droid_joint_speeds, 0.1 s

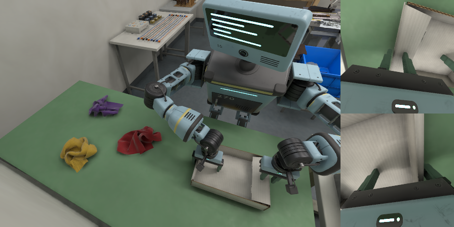R joints 130 20 -104 99 96 -77 74, 493 -51 14, 0 1 -100, 5 -100 -1, 106. L joints 123 44 -84 110 93 -97 70, 484 194 77, 0 1 -100, 5 -100 -1, 30. Torso joints 333. Base. Camera 855 -37 751, -61 -31 -73, -40 91 -5

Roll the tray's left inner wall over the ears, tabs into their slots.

[0.00, 0.00, 0.00, 0.00, 0.00, 0.00, -0.01, 0.03, -0.04, -0.06, 0.01, -0.12, 0.10, -0.01, -0.02, 0.73, 0.000, 0.000, 0.000, 0.00]
